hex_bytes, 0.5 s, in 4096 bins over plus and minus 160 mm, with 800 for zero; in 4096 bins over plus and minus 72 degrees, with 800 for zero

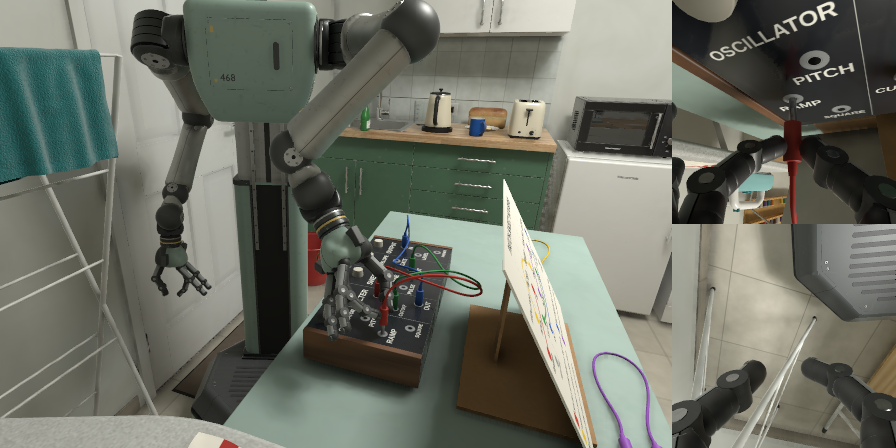R -489 654 1091, -5 99 -13, 100 5 0, 25, tips 0 -22 145, 23 102 129, 0 20 147, -23 102 129. L 72 374 576, 47 70 -54, 78 -5 63, 8, tips 0 20 145, 23 -81 144, 0 -5 146, -23 -82 143. Base. Camera 1281, 1 36 93, 100 -1 0

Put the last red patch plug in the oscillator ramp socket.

7FF7FB804800800800CCC8008008008008008008008008008008008007D38208078228FD7DEE7B80085781480080C81880079782A8008167FF800800800
